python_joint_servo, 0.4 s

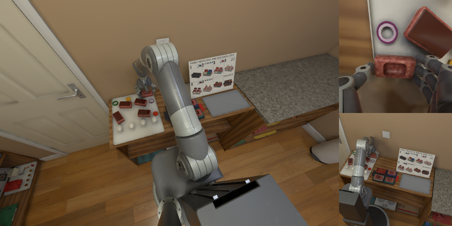R joints -4 49 5 81 -21 52 -89, 729 78 43, 10 0 -99, 5 100 0, 93, tips 0 -60 176, 30 53 178, 0 56 178, -30 55 178. Torso joints 792. Base. Camera 6 132 788, 51 -19 -84, -34 -94 0
arm.servo_j([-0.063, 0.861, 0.093, 1.411, -0.362, 0.900, -1.549])
arm.gripper.move(0.093)
arm.move_thumb(0.000, -0.060, 0.176)
arm.move_index(0.030, 0.053, 0.178)
arm.move_middle(0.000, 0.056, 0.178)
arm.move_ring(-0.030, 0.055, 0.178)
torso.move(0.792)
base.move(0.000, 0.000, 0.000)

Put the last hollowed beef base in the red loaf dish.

arm.servo_j([-0.061, 0.839, 0.095, 1.418, -0.365, 0.918, -1.556])
arm.gripper.move(0.075)
arm.move_thumb(0.000, -0.050, 0.176)
arm.move_index(0.030, 0.046, 0.178)
arm.move_middle(0.000, 0.050, 0.178)
arm.move_ring(-0.030, 0.048, 0.178)
base.move(0.000, 0.000, 0.001)
